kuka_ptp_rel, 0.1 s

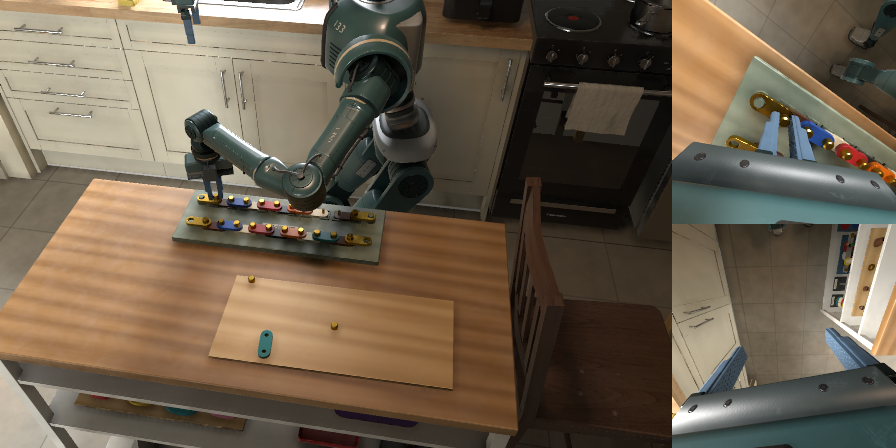R joints 112 33 -99 79 -73 97 -135, 525 -185 269, 0 0 -100, 0 100 0, 110. L joints 53 53 -56 103 -110 98 -39, 449 281 53, -1 0 -100, -99 -15 0, 15. Torso joints 384. Base. Camera 192 1400 1043, -3 -71 -71, -100 5 0

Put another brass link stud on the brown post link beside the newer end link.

L: PTP_REL {A1 -0.04, A2 0.01, A3 -0.02, A4 0.00, A5 -0.03, A6 -0.05, A7 -0.01}
L: GRIP(0.0)
